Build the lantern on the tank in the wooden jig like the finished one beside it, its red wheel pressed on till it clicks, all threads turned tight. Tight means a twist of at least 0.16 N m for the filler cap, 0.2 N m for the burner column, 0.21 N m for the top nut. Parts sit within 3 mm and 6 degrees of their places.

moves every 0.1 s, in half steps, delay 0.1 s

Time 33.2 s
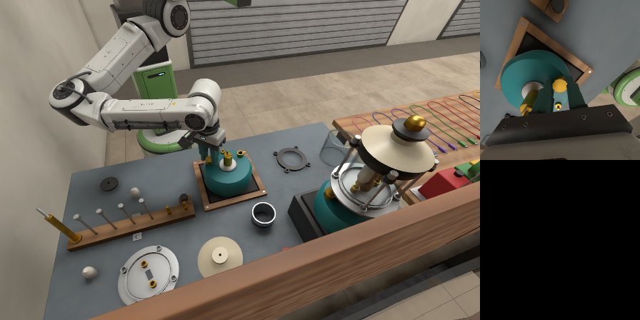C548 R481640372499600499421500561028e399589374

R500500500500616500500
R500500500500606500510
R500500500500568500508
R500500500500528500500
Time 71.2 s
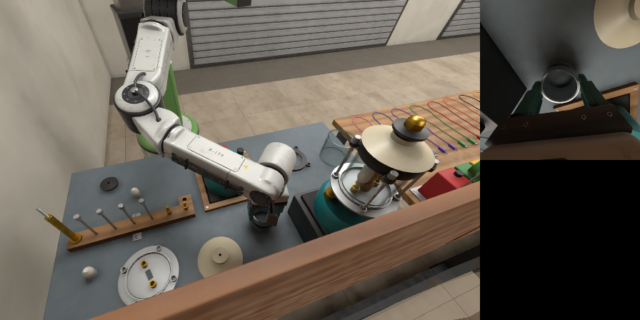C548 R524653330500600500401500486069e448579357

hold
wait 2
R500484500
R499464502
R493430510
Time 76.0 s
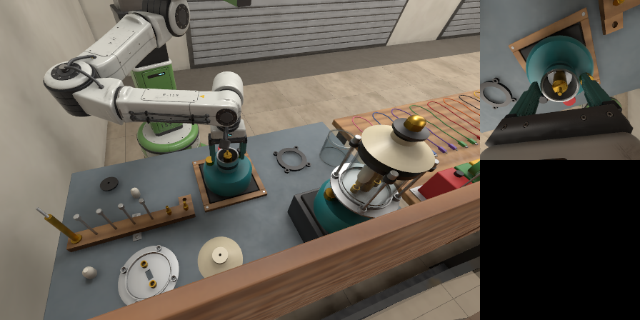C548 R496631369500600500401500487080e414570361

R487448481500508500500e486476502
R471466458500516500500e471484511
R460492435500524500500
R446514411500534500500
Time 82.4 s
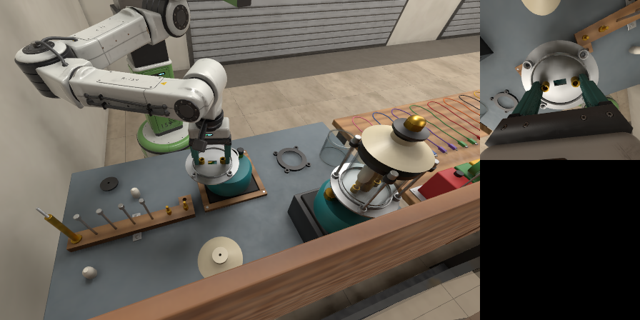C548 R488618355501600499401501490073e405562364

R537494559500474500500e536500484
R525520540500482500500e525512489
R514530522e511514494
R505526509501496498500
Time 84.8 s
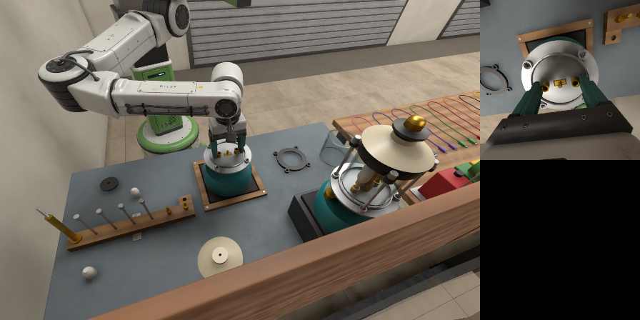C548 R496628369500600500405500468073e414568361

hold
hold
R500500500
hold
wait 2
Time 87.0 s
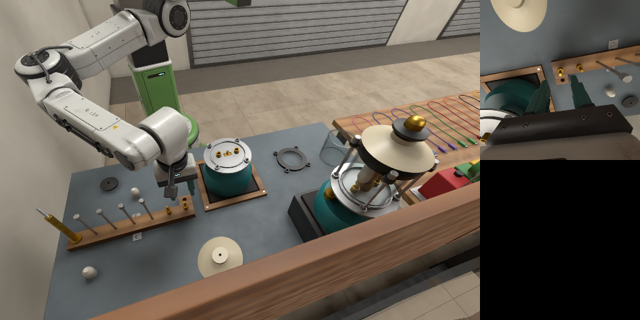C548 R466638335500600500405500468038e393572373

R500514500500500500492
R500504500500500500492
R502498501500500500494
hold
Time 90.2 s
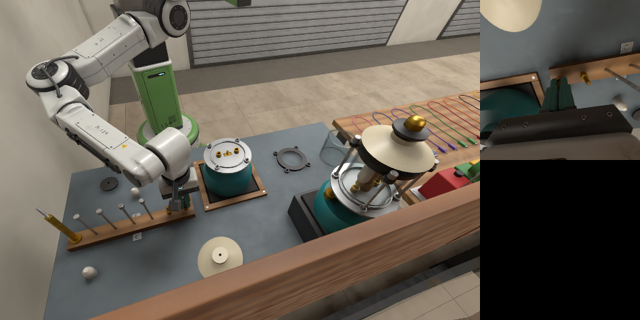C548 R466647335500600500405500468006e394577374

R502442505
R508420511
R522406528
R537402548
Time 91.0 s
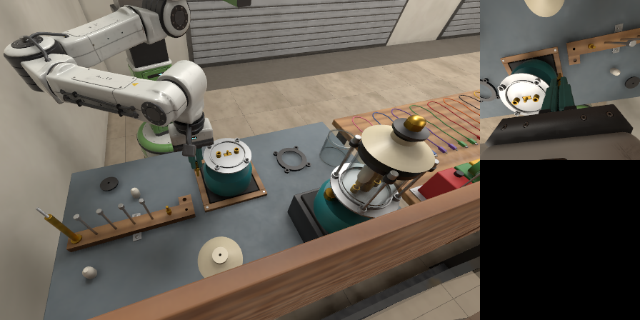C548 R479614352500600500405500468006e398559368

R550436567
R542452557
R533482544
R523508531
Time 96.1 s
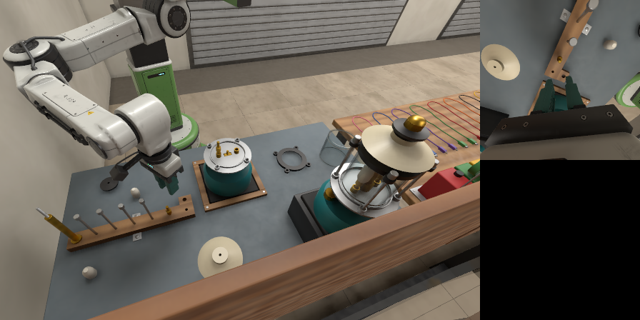C548 R456631333500600501421500562024e386569378

R485550484498512499500
R494532493
R500516500
hold
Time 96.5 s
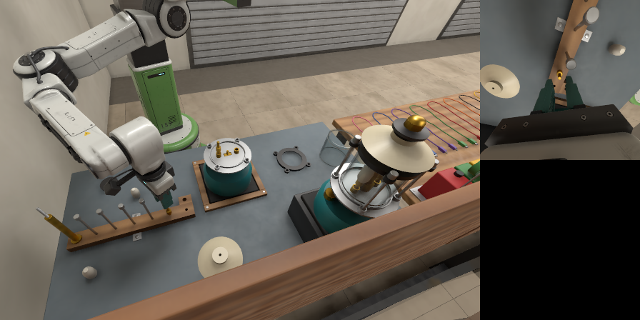C548 R454639331500600500425500566024e386574379

hold
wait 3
R500508500500500500495
R501520498
R503534499
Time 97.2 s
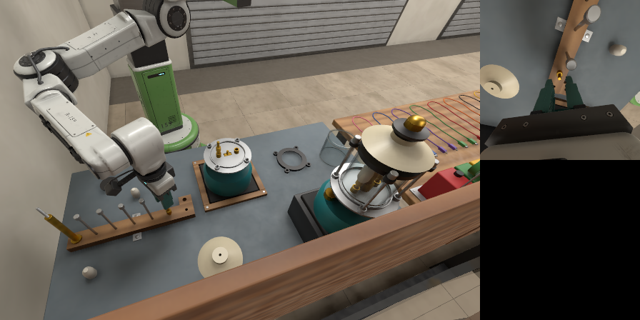C548 R454640331500600500425500566024e387574379

R503540499
R500532500
R500520500
hold
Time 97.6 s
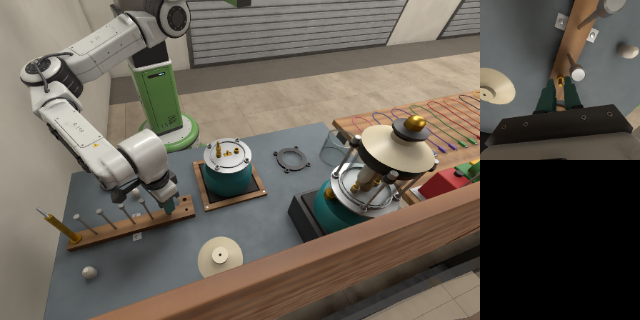C548 R454647331500600500425500566019e387577379

R500504500
hold
R500500500500500500495
hold
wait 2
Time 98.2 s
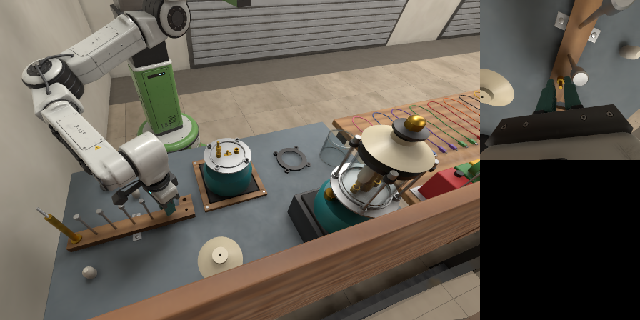C548 R454648331500600500425500566019e388578379

hold
R499498502500500500496
hold
R500500500500500500497
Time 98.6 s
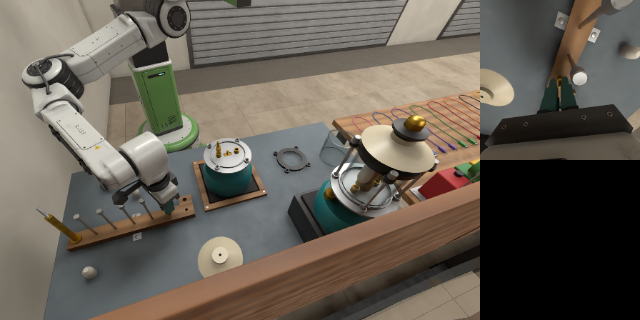C548 R454648331500600500425500566010e388578379

R500500500
R500500500500500500497
hold
hold
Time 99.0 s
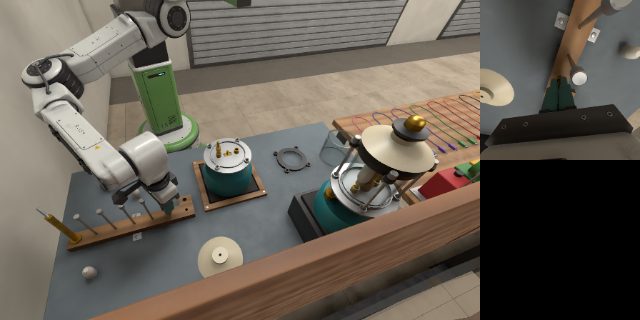C548 R454648331500600500425500566006e388578379

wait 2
R500486500
R500466500
R503438504
R507414508
R524398520
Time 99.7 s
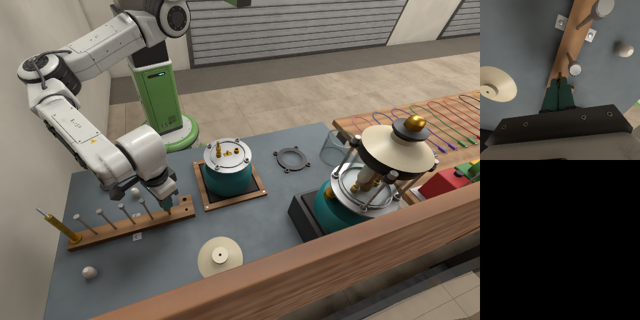C548 R454639331500600500425500566006e386572378

R543394535
R564404552
R577418562e534466470
R583428567
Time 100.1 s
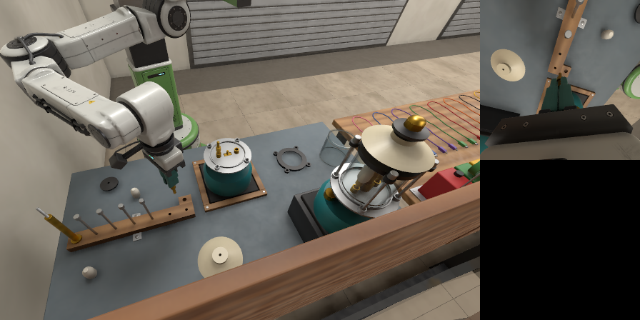C548 R465619340500600499425501566006e391562373

R586432571
R586434571
R586434571
R586438571
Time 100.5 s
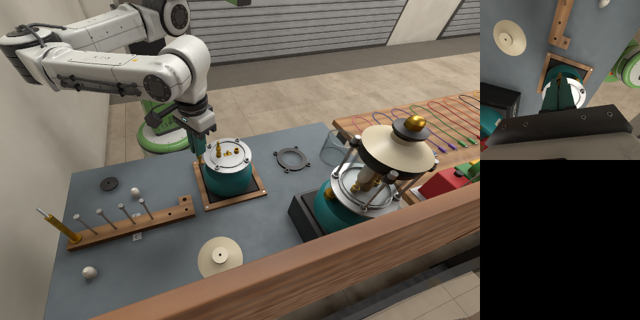C548 R482604354500600499425500566006e403554365

R582448569
R573478561
R560510550
R541542535
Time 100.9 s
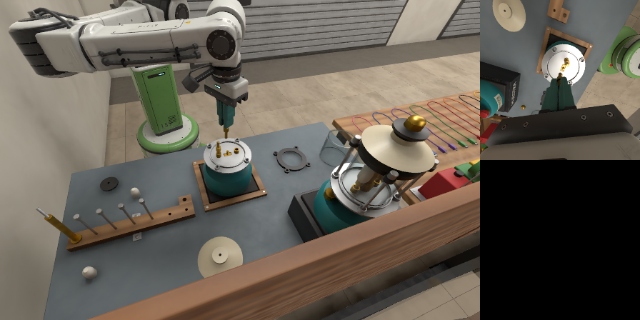C548 R499597368500600500425500566006e419548359

R524560520
R509554509e511540496
R504534502
R500514500
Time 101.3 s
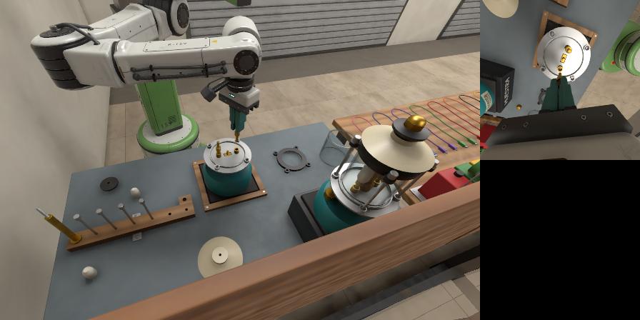C548 R503607372500600500425500566006e422555358

hold
hold
R500500500
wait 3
R498508499
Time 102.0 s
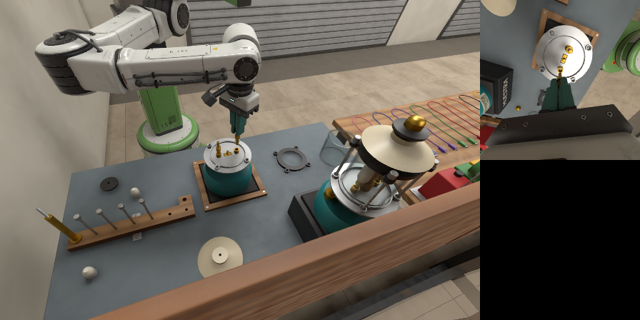C548 R503608372500600500425500566006e422555358

R498518499497502501500
R497522501
R499522502
R500522500
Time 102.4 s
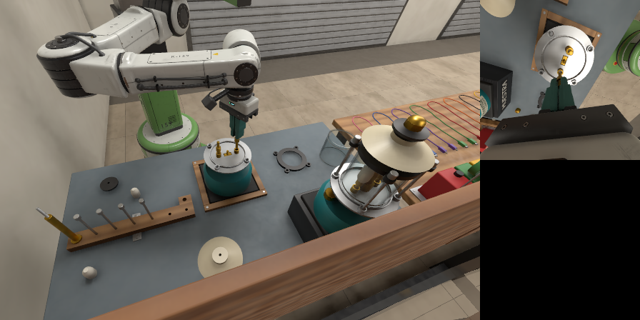C548 R503613372500600499425501566006e422557358

R500522500
R500520500
R500516500
R500508500
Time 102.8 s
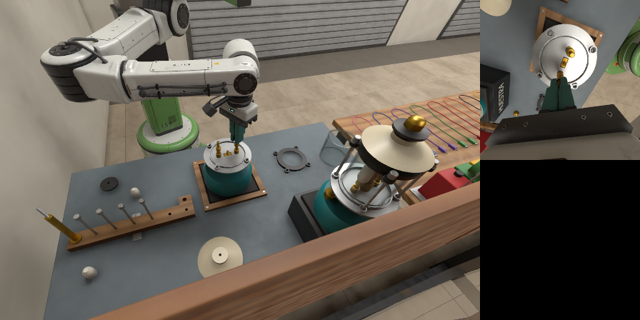C548 R503617372500600499425501566006e422560358

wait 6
R500502500500500500511
hold
hold
hold
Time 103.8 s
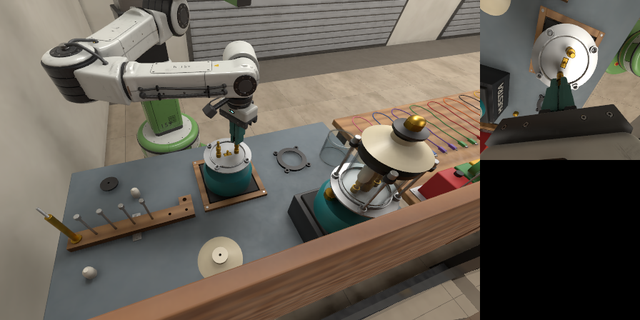C548 R503617372500600499425501566006e422560358

hold
hold
hold
hold
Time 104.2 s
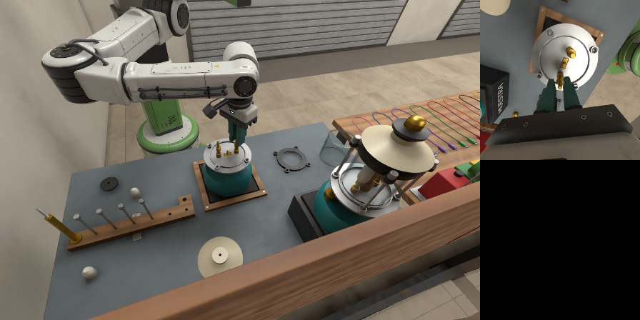C548 R503617372500600499425501566017e422560358

hold
hold
hold
hold
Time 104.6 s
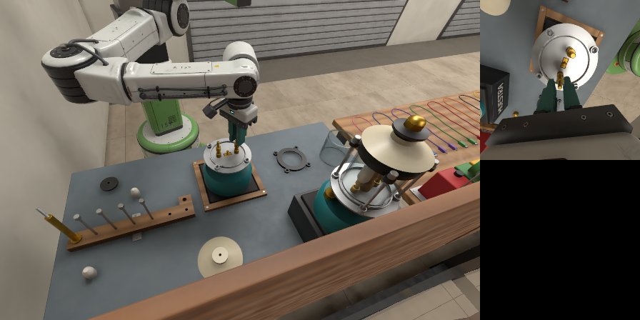C548 R503617372500600499425501566017e422560358

R500486500
R497468501
R492448498
R480438495500500500523
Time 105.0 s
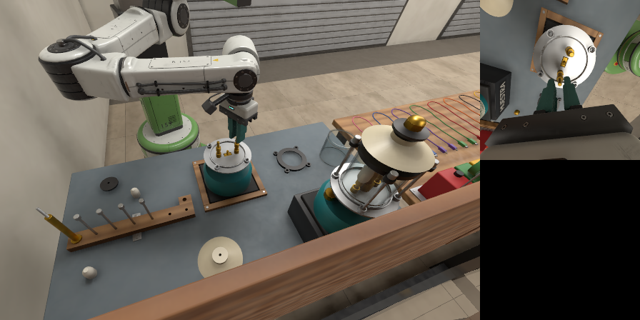C548 R503611371500600499425501566017e421557358

R455456488
R429484482
R406514474
R394532473
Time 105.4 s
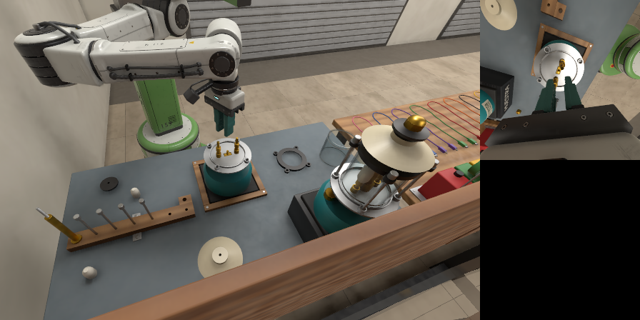C548 R489607368500600499425501566030e407554363

R386542469502500501500e390536566
R386542469
R386542469
R386542471
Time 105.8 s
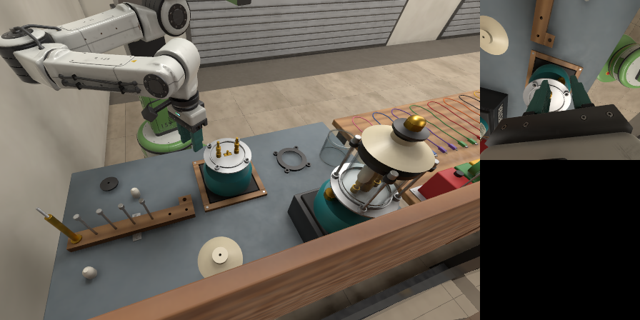C548 R465616361500600499425500566040e385561378

R385542468
R386542469500500500500
R386542469
R388544470e451522577
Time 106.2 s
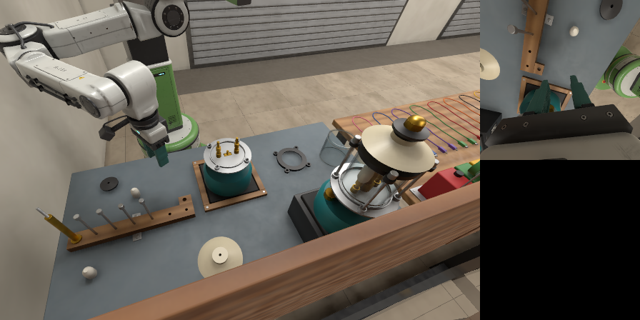C548 R444624356500600500425500566040e373564392

R398554472e466530564
R415566478
R443570485
R470568493500500500500
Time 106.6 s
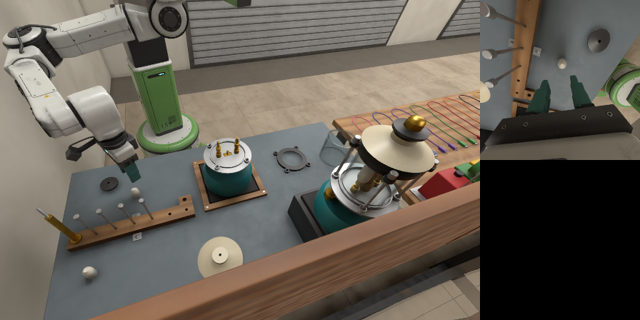C548 R424638350500600500425500566040e364571407

R488548497
R496530498
R500514500
hold
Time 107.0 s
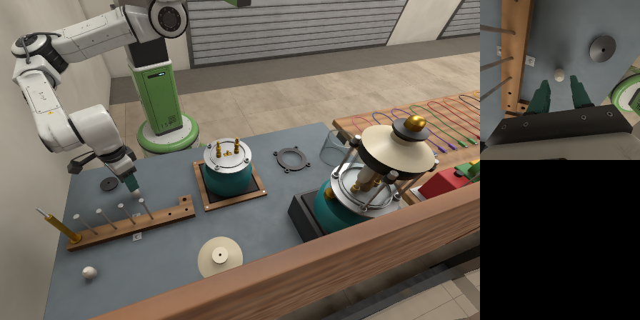C548 R422645349500600500425500566040e365575408

hold
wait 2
R500512500500500500497
R501530498500500500496
R503548499
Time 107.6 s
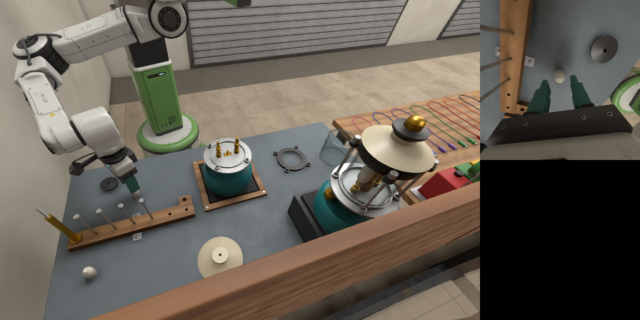C548 R422647349500600500425500566040e365576408

R502554501
R502546501
R500530500500500500497
R500514500
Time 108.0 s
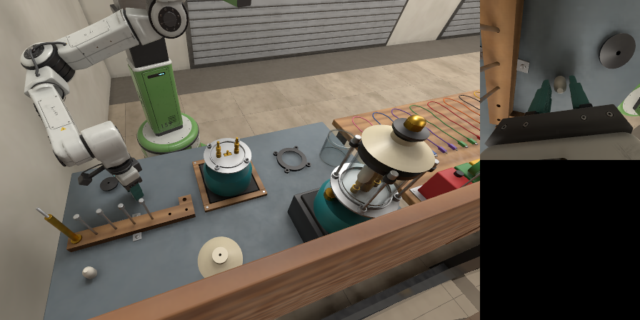C548 R422657349500600500425500566033e366581408

hold
hold
R500498500500500500497
R500500500500500500496
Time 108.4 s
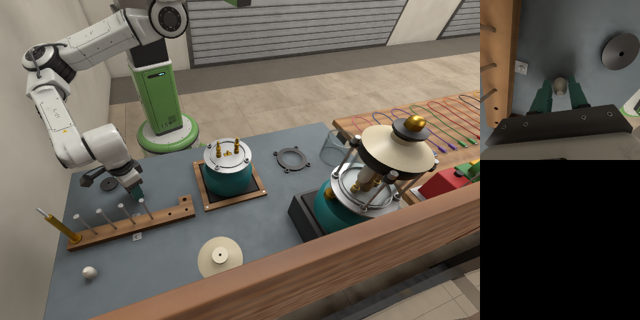C548 R422658349500600500425500566030e367582408

hold
R499500502500500500497
hold
R500498500500500500497
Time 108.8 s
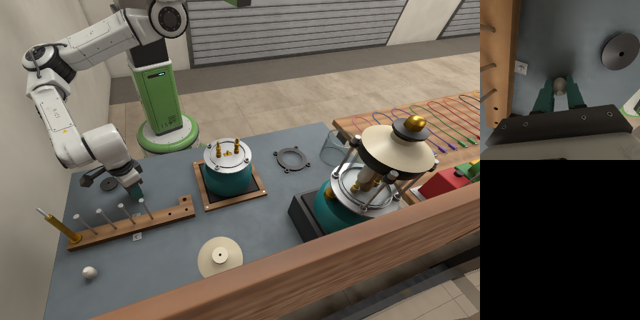C548 R422659349500600500425500566026e367582408

hold
R500500500500500500497
hold
hold
R500498500500500500496
R500498500500500500509
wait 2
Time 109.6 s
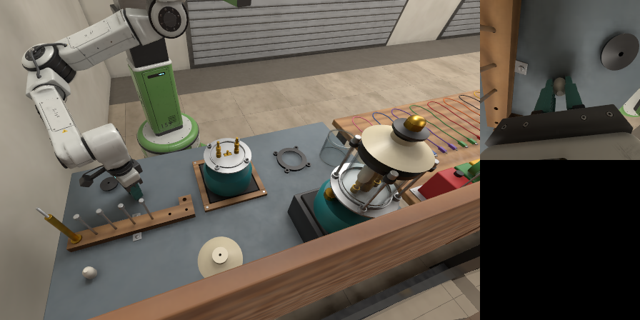C548 R422658349500600500425500566023e367582408

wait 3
R500486500
R504468502
R518440504
R536418508e500466480
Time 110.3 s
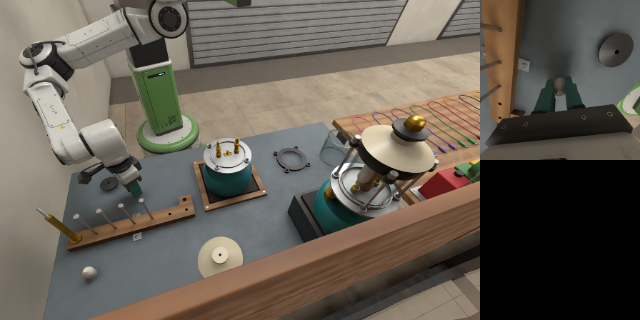C548 R424652350500600500425500566023e366578407

R565412517e510466465
R587416523e522468448
R596418525e535468435
R598420526
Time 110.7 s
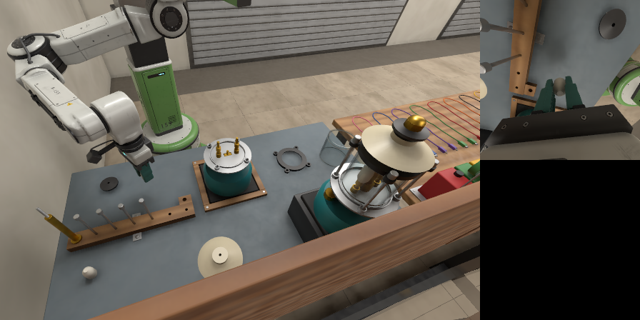C548 R440634354500600500425500566023e370571397

R598420526
R598420526
R598420526503500499500
R599420524
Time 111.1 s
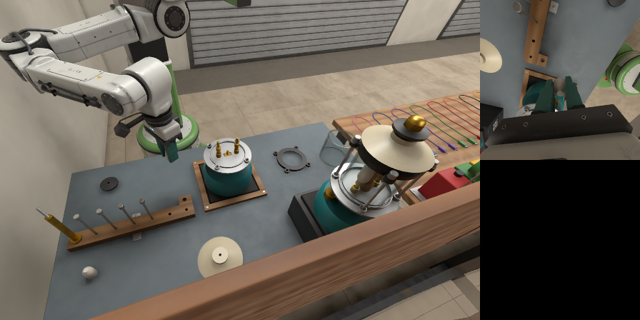C548 R461617359500600500425500566023e381563382

R599420524
R595422524
R585432522
R573448519
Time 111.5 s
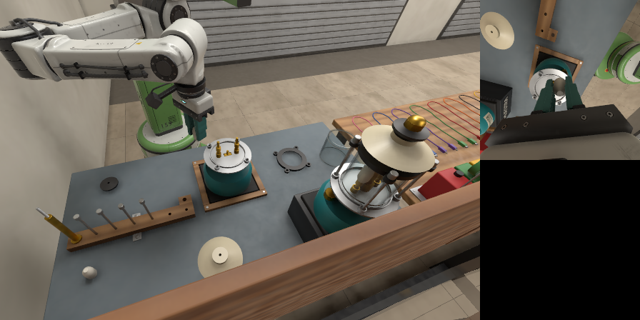C548 R480601364500600501425500566023e398553368

R555478515
R539508511
R522522506
R510524502e509520491
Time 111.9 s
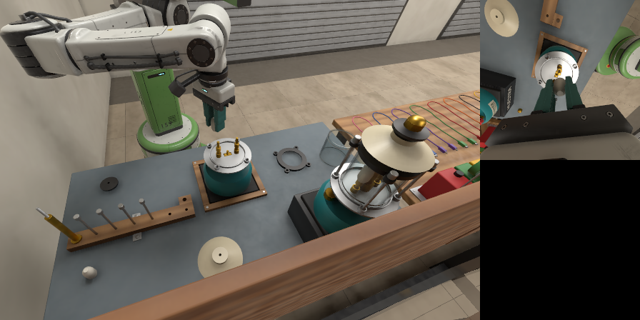C548 R489600367500600501425499566023e406551364

R502516501
hold
hold
hold
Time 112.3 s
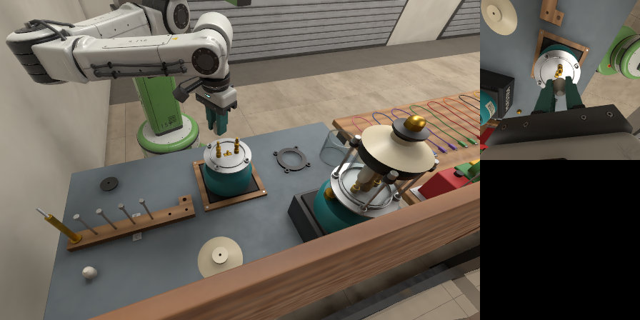C548 R489602367500600501425500566023e407553363

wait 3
R500510500
R500522500
R500532500
R499534502
R499528502
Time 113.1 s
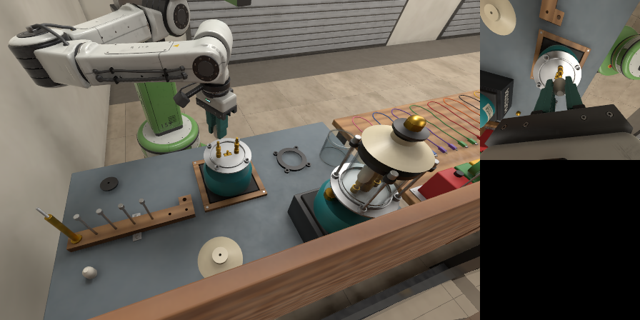C548 R489607367500600501425500566023e407557363

R499524502
R500524500
R500526500
R500524500
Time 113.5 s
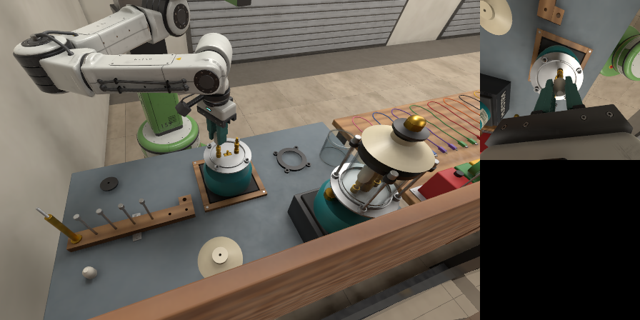C548 R489613367500600501425500566023e407560363

R500518500
R500510500
hold
hold
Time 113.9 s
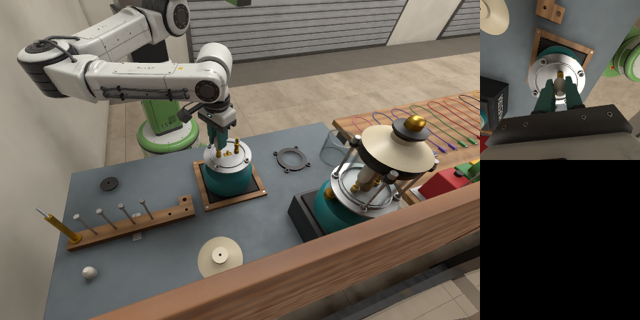C548 R489616367500600501425500566023e407561363

R500500500500500500510
R500500500500500500509
hold
hold
hold
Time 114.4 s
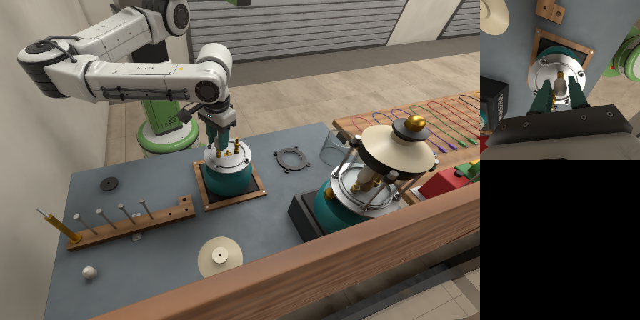C548 R489616367500600501425500566032e407561363

hold
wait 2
R499486502
R500468500
R496442498
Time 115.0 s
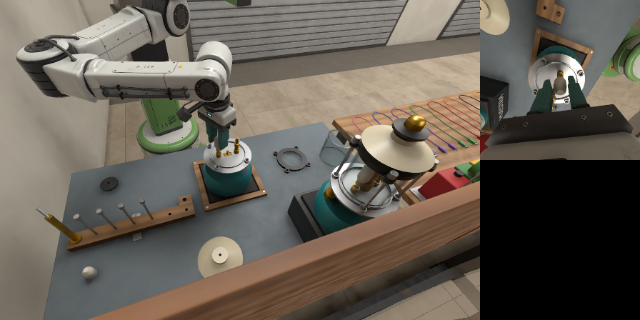C548 R489615367500600501425500566032e407561363

R493424492498500499508
R479434479
R464458463e470486517
R442494444
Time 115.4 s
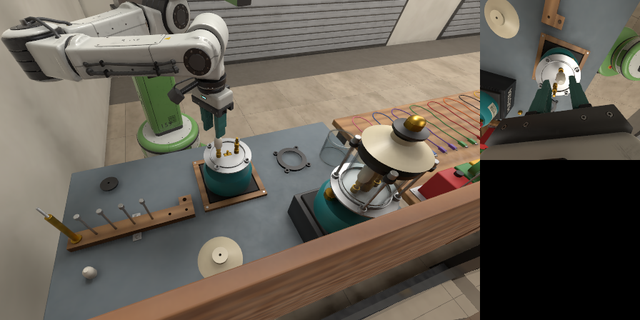C548 R486602364501600500425501566039e405553364

R427522429
R416540419
R415544416
R415544416499500502500
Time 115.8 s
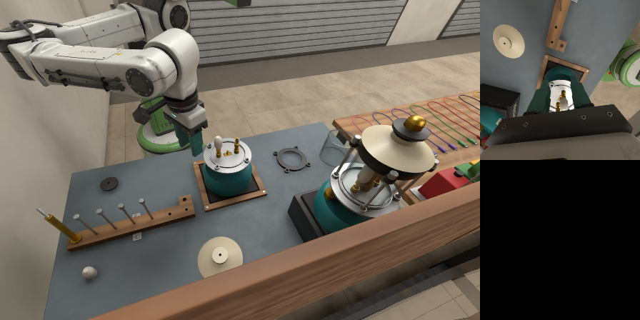C548 R471606349501600501425500566040e394556371

R415542416
R415542416
R415542416
R415542416
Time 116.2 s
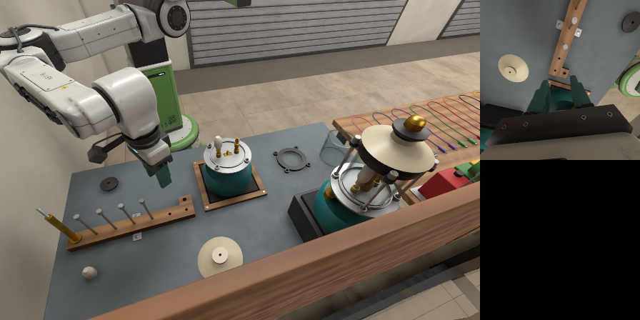C548 R451617329500600501425500566040e385561378

R415544416
R415544416
R415542416e509524495
R416540415
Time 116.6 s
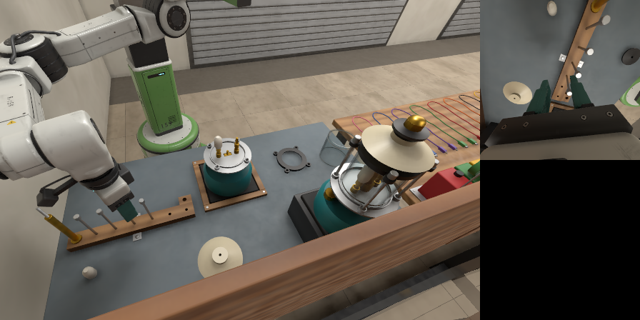C548 R435625313500600501425500566040e385564379

R420542416
R421544419
R429548425
R448554445
